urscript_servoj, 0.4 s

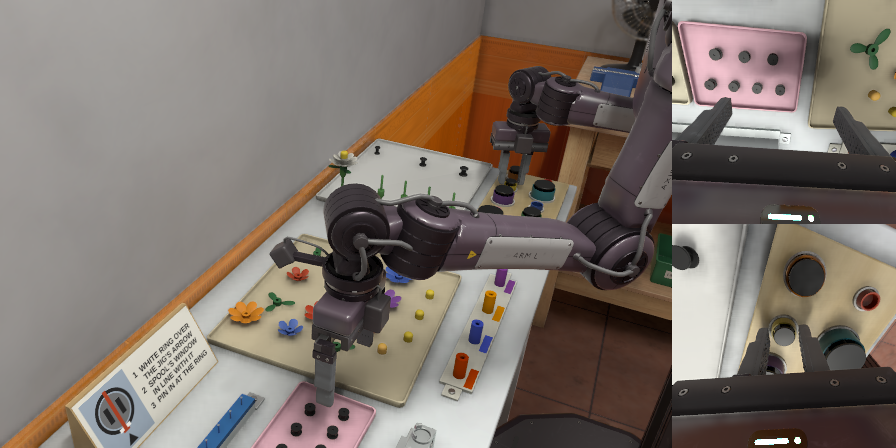R joints -22 6 -3 119 36 -98 35, 327 -267 42, 0 0 -100, -91 -41 0, 31. L joints 7 1 45 101 -14 -107 -31, 380 481 91, 0 0 -100, 0 -100 0, 110. Torso joints 793. Base. Camera 149 1059 662, 35 -79 -51, -90 -43 5
servoj([-0.3842, 0.1053, -0.0501, 2.0707, 0.6217, -1.7067, 0.6159]) # right
rq_move(184) # right
servoj([0.1231, 0.0201, 0.7806, 1.7555, -0.2480, -1.8664, -0.5404]) # left
rq_move(0) # left
set_torso([0.793])
set_base([0.000, 0.000, 0.0000])

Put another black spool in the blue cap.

servoj([-0.3204, 0.1577, -0.0542, 2.0929, 0.6095, -1.8037, 0.6521]) # right
servoj([0.1236, 0.0210, 0.7796, 1.7540, -0.2478, -1.8662, -0.5396]) # left
